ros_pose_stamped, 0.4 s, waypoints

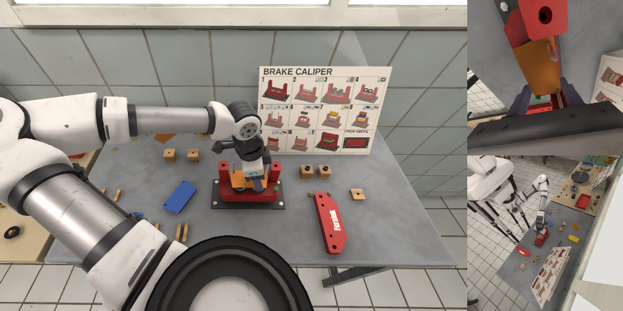R 559 -92 99, -2 -24 -97, 100 -5 0, 57. Base. Head -3 52. Camera 245 -4 606, 62 -3 -79, -5 -100 0
pose: {position: {x: 0.5589, y: -0.0916, z: 0.0992}, orientation: {x: 0.720, y: 0.683, z: -0.090, w: 0.084}}
gripper: {position: 0.0573}
base: {forward: 0.0000, left: 0.0000, turn_left: 0.000}
head: {pan: -0.051, tilt: 0.906}

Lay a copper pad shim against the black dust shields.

pose: {position: {x: 0.5588, y: -0.0914, z: 0.0864}, orientation: {x: 0.723, y: 0.680, z: -0.090, w: 0.084}}
gripper: {position: 0.0693}
base: {forward: 0.0005, left: -0.0003, turn_left: 0.000}
head: {pan: -0.045, tilt: 0.904}
